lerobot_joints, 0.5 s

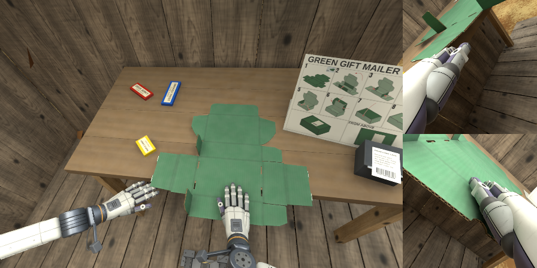R joints 41 51 -75 133 -6 -74 78, 478 -134 750, 38 4 -92, 92 11 38, 30, tips 55 104 75, 26 144 96, 5 154 101, -18 145 97, -40 121 87. L joints 67 77 -97 125 43 -16 29, 455 204 753, 22 -22 -95, -68 66 -31, 29, tips 55 -104 74, 27 -143 97, 5 -153 103, -17 -142 101, -40 -123 85. Torso joints 563. Base. Camera 256 -143 1533, 58 18 -80, 16 -98 -10
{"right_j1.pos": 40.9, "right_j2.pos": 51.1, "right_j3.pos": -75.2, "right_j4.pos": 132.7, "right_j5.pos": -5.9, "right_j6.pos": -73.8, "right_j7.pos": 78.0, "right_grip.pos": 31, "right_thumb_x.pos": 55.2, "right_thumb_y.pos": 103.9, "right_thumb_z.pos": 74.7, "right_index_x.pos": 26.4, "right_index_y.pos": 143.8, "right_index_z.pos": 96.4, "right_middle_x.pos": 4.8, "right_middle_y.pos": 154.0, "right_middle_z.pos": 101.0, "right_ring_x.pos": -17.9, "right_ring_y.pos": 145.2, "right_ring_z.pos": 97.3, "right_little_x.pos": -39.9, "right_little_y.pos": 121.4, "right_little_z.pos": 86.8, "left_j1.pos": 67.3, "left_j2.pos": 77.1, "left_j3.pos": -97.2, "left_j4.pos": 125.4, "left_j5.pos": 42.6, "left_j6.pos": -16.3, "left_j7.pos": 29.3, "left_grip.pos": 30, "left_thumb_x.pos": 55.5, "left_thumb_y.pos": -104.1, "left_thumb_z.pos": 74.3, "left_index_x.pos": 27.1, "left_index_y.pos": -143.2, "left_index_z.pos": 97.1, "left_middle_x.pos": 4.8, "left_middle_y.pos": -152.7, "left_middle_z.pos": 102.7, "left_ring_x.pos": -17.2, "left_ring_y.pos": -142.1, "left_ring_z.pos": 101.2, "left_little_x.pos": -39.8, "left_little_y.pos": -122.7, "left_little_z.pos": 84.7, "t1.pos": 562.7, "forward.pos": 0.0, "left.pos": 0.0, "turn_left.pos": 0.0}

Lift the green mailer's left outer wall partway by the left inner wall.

{"right_j1.pos": 41.5, "right_j2.pos": 50.8, "right_j3.pos": -75.4, "right_j4.pos": 131.2, "right_j5.pos": -0.7, "right_j6.pos": -73.6, "right_j7.pos": 76.7, "right_grip.pos": 16, "right_thumb_x.pos": 55.2, "right_thumb_y.pos": 104.3, "right_thumb_z.pos": 74.9, "right_index_x.pos": 30.4, "right_index_y.pos": 135.8, "right_index_z.pos": 104.4, "right_middle_x.pos": 2.8, "right_middle_y.pos": 135.2, "right_middle_z.pos": 117.8, "right_ring_x.pos": -15.9, "right_ring_y.pos": 137.2, "right_ring_z.pos": 105.3, "right_little_x.pos": -39.7, "right_little_y.pos": 122.5, "right_little_z.pos": 85.7, "left_j1.pos": 80.2, "left_j2.pos": 77.9, "left_j3.pos": -96.4, "left_j4.pos": 130.2, "left_j5.pos": 63.6, "left_j6.pos": -26.5, "left_j7.pos": 17.5, "left_grip.pos": 31, "left_thumb_x.pos": 55.8, "left_thumb_y.pos": -103.7, "left_thumb_z.pos": 74.4, "left_index_x.pos": 27.0, "left_index_y.pos": -143.2, "left_index_z.pos": 97.1, "left_middle_x.pos": 3.8, "left_middle_y.pos": -153.7, "left_middle_z.pos": 101.7, "left_ring_x.pos": -17.2, "left_ring_y.pos": -145.1, "left_ring_z.pos": 97.2, "left_little_x.pos": -39.9, "left_little_y.pos": -123.3, "left_little_z.pos": 84.0, "t1.pos": 561.9, "forward.pos": 0.0, "left.pos": 0.0, "turn_left.pos": 0.0}
